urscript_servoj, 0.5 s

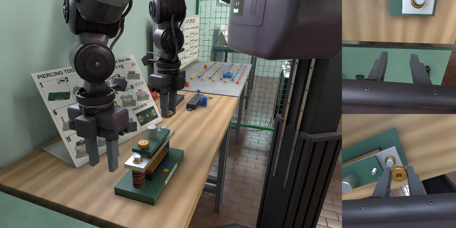R joints 114 17 -131 130 -50 -2 -119, 303 -83 154, 0 0 -100, -73 -68 0, 26. L joints 105 25 -128 98 -58 9 -145, 479 132 142, 1 0 -100, -82 58 0, 38. Torso joints 814. Base. Camera 422 571 427, -17 -90 -39, -98 19 0
servoj([1.9950, 0.2996, -2.2913, 2.2754, -0.8709, -0.0302, -2.0761]) # right
rq_move(194) # right
servoj([1.8304, 0.4412, -2.2263, 1.7087, -1.0062, 0.1508, -2.5221]) # left
rq_move(166) # left
set_torso([0.814])
set_base([0.000, 0.000, 0.0000])

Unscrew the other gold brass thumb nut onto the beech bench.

servoj([1.5009, 0.6406, -2.2177, 2.2480, -1.0376, -0.4591, -1.6064]) # right
rq_move(217) # right
servoj([1.9324, 0.3512, -2.1275, 1.9701, -1.0572, 0.1491, -2.5322]) # left
